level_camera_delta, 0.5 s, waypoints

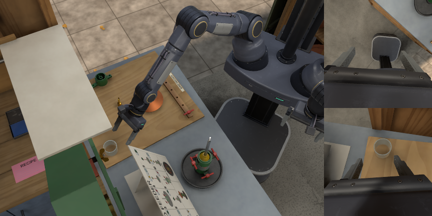R -164 1209 611, -47 77 -44, -68 0 73, 76. L 481 1005 527, 0 100 0, -85 0 53, 110. Base. Camera 1306, 0 85 52, 100 0 0

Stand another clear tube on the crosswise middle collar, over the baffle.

R475521494500504500500 L500500500500500500500 B500500500
